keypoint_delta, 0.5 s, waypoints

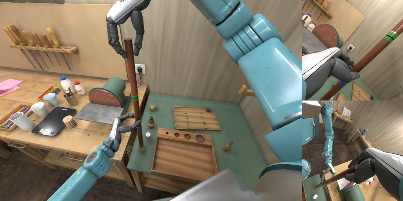R -63 136 337, 0 100 0, -94 0 -35, 17, tips 15 27 125, 21 60 125, 4 57 126. L -65 442 337, 86 9 50, 50 0 -86, 18, tips 15 -29 124, 20 -62 125, 4 -62 125. Base. Head -22 44. Camera 758, 0 69 72, 100 0 0

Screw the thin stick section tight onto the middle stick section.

R500500501485501484514501515t502517495i499490497m500496498 L499502500493502513508502487t502463483i500526488m501515493 B500500500
